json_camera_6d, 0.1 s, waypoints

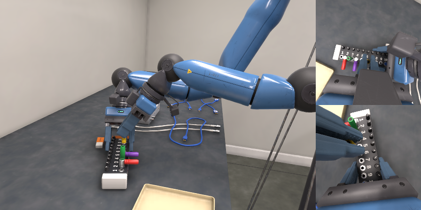R -118 131 722, -2 97 -23, -99 -4 -10, 60. L -98 74 668, -60 77 20, -8 -30 95, 12. Camera 375, 6 -95 -30
{"right": {"position": [-0.118, 0.131, 0.722], "rotation": [0.101, -0.231, -0.968, -0.995, -0.039, -0.095], "gripper": 0.060}, "left": {"position": [-0.098, 0.074, 0.668], "rotation": [-0.794, -0.558, -0.242, -0.078, -0.302, 0.950], "gripper": 0.012}}

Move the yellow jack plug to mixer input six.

{"right": {"position": [-0.117, 0.154, 0.723], "rotation": [0.098, -0.245, -0.965, -0.995, -0.034, -0.092], "gripper": 0.048}, "left": {"position": [-0.103, 0.089, 0.672], "rotation": [-0.792, -0.561, -0.243, -0.078, -0.301, 0.950], "gripper": 0.000}}
